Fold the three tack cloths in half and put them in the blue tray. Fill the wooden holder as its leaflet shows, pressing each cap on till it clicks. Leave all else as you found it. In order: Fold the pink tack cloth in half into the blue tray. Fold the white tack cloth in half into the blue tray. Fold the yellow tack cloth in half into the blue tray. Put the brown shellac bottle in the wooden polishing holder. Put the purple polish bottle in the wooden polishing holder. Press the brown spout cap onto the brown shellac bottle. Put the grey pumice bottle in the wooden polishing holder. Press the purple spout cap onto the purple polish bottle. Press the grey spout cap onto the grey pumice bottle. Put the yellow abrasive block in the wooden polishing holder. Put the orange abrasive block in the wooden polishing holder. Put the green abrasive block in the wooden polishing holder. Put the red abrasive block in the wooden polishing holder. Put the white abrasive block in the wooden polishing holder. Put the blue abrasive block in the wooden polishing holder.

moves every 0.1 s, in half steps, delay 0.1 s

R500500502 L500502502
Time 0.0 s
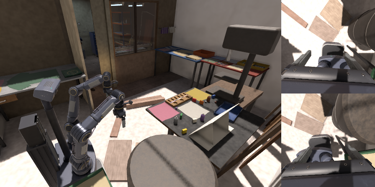C531 R461683450500600500550500413110e412656398 L426683527500600500550500413110e355657522

R498496500 L498496500
R498490500e500490500 L498488500e500490500
R500480502e500480500 L498480502e500480500
R498470500e500468500 L498470502e498468500
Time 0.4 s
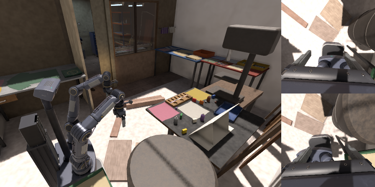C531 R461681450500600500550500413110e412654398 L426681527500600500550500413110e355655522

R498462500e500462500 L498462500e500462500
R498452500e502458502 L498454500e502458500
R498444502e504456506 L498446502e506456496
R498450502e502458504 L500450502e504458498
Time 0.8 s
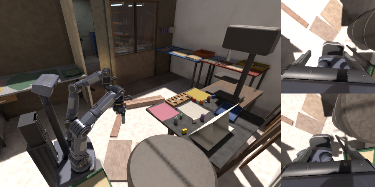C531 R461673450500600500550500413110e412648399 L426673527500600500550500413110e356649522

R498454502e502456502 L500452500e502456496
R500456502e500456500 L500456500e500456498
R500456502e500456500 L498456502e500456498
R500458502e500456500 L498460504e500458504
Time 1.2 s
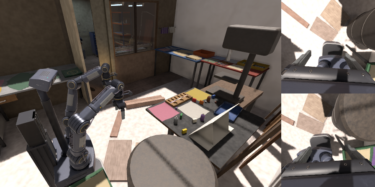C531 R461663450500600500550500413110e413639399 L426663527500600500550500413110e357640521

R498458502e500458500 L498460502e500458502
R498458502e500458498 L500460502e500458502
R498458502e500458500 L500458502e500458500
R500458502e500458500 L500460502e500458502
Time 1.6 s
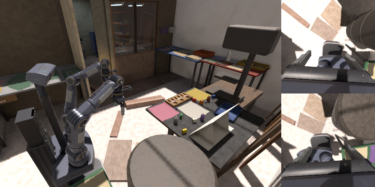C531 R461653450500600500550500413110e413628399 L426653527500600500550500413110e356629521

R500458504e500458502 L500458502e500458496
R500458504e500456500 L500458504e500458500
R500458502e500458500 L500458502e500458500
R500456502e500458500 L500458502e500456498
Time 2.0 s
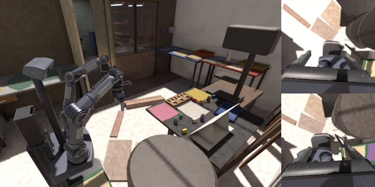C531 R461645450500600500550500413110e413621399 L426645527500600500550500413110e357622521

R500456502e500456500 L500456502e500456498
R498460502e500458498 L500460504e500458504
R500456502e500458500 L500458504e500456500
R500456502e500458500 L498458502e500456498
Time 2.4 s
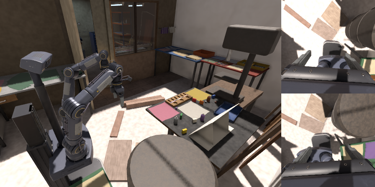C531 R461636450500600500550500413110e413612399 L426636527500600500550500413110e357613521

R500458504e500456500 L500458502e500456502
R500460504e500456500 L500460502e500458504
R500458504e500456500 L500458504e500458502
R500462502e498458498 L500462504e498458500
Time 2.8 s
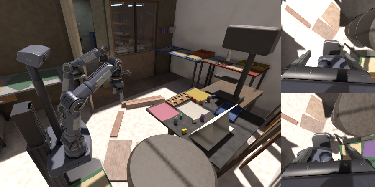C531 R461627450500600500550500413110e413603399 L426627527500600500550500413110e356604521

R500470502e496458494 L500472504e494458502
R500480502e498470496 L500480502e494468502
R500490504e500486498 Le498486500
hold
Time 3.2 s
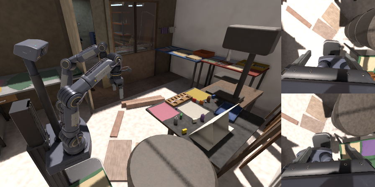C531 R461622450500600500550500413110e412594398 L426622527500600500550500413110e355595522

hold
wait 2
B504502500
R500500502 B511506500
B521511499
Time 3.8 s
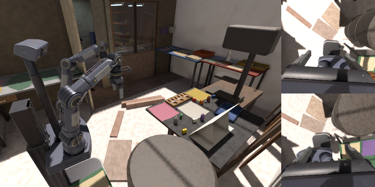C531 R461622450500600500550500413110e413594400 L426621527500600501550500413110e356596524

B532514497
B543517495
B555517487
B570519473
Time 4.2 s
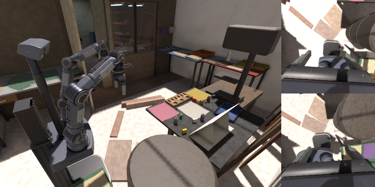C531 R465622467500600500554500416110e421595419 L425621542500600501555500416110e355596536

B586520460
B600519447
B612516432
B622511417
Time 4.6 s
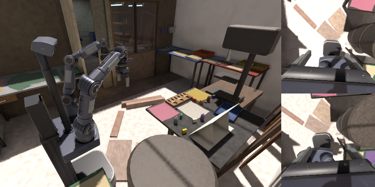C531 R467621490500600501562500421110e428594438 L421620562501600501561500421110e354596550

B636519410
R588546572494500508500 L588548574494498508500 B490498507
R624568626
R598582626476492525500 L645548515
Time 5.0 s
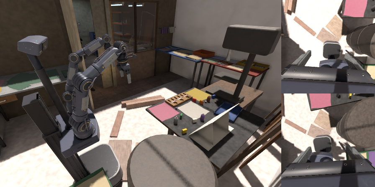C531 R479612485510599509548503412110e451596455 L438614574509600502552497414110e396600575

R454528527485490513500 L530474376506510504500
R337476452498492496500 L386462369
R364432405515500481500 L358446427509502485500
R474470460 L460482496
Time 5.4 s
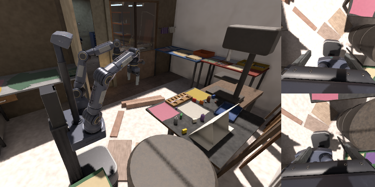C531 R462623495500600498560498420110e429595439 L420621565501600501559500419110e356596555

R639522561 L632524574
hold
R626586700 L705586621
R655594710473494522500 L723592646485502519500 B499500500
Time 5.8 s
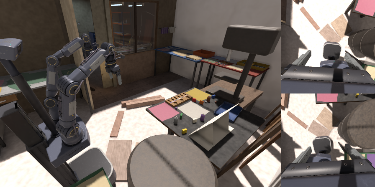C531 R464615482508599511562504421110e438597452 L400614568508600505568498427110e362600561

R591552654481494513500 L682548565496502508500
R490492535500496502500 L598458414508500493500
R430456396 L508420340514504493500
R461454319516502497500 L458448363510506505500
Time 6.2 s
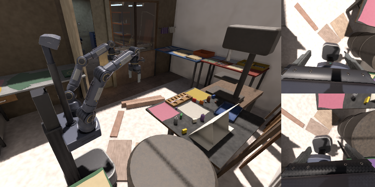C531 R479625518501600498562498422110e437597447 L427628593504600497568495427110e372602553

R501488382 L481474425
R527504458 L511496485
R534510508498492504500 L520508527
R522508531 L509510553
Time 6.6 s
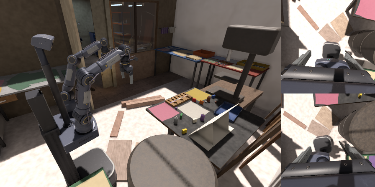C531 R475620493503600506559503419110e434596440 L421622572502600502566501425110e368600552

R511504551 L504512562
R502498570 L510520569
L516532573
R499498556496500500500
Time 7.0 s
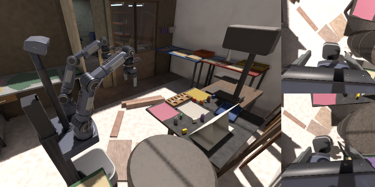C531 R480621491502600505561503421110e441597450 L422621575504600502566499424110e369602558

R497492518500500500500
R501492490
hold
R510496475 L528496472
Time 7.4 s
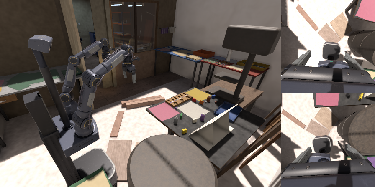C531 R477620499503600504561501421110e438597448 L420623582504600499566497425110e368601557

hold
R503496484 L513498481
R505498490502500502500
R506498494502500502500 L508496495
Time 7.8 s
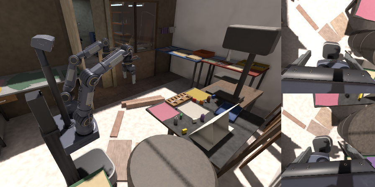C531 R477619496503600505561502421110e435596442 L421623579502600500566499425110e367600554

R506500500
R506502504
R508504506500496500500 L507496510
R509504513
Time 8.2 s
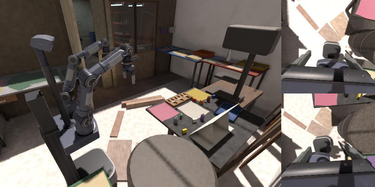C531 R477618493504600506560503420110e435596441 L421623577502600500566499425110e367600554

hold
L511504521
hold
hold
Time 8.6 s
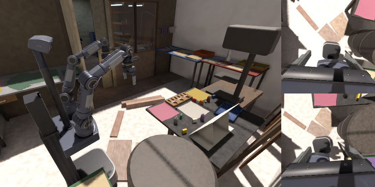C531 R479619489504600507561503421110e438596444 L421621574503600501566499425110e368600556

hold
R494494532
L512502499
L507492484
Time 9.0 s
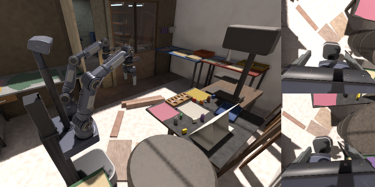C531 R478620494504600505560502420110e436596444 L421624579502600499565498424110e366601556

hold
L497482488
L493484492
R492494496 L492488496
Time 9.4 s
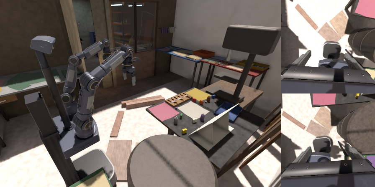C531 R477620490503600505559502419110e432596439 L422624575501600500564499423110e363599553

L494492498
hold
L496494496
R494496494 L490494495
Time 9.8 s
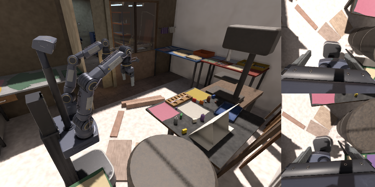C531 R476619487503600506558503419110e428595434 L422623573501600500563499422110e358598551

L492496502
R504504500 L502498502
L506498500500500500500
L502496502
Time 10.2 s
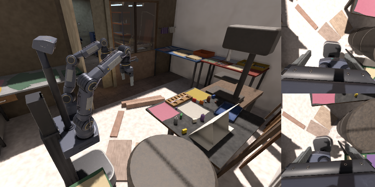C531 R475619487504600506558502419110e428595433 L420622573502600500563499423110e357597551

L500496502
R504504500 L502496502
L504496502502500498500
hold
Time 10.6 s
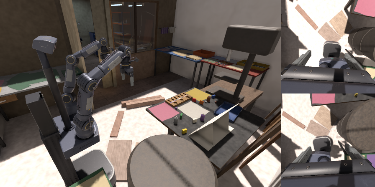C531 R475619487504600506558502419110e428595433 L419621573502600500563498423110e356597551

L502498502
L502496502500498500500
L502496502
hold
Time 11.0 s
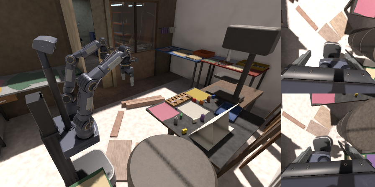C531 R475619487504600506558502419110e428595433 L418620573503600501564498423110e355597551

L502498500500500498500
L500498500
R506504500
R506504500
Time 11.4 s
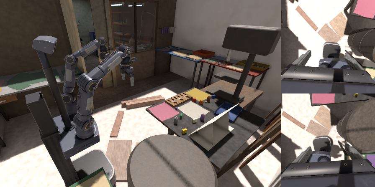C531 R475619487504600506558502419110e428595433 L417620573504600501564498423110e354596551

R506504498
hold
hold
hold
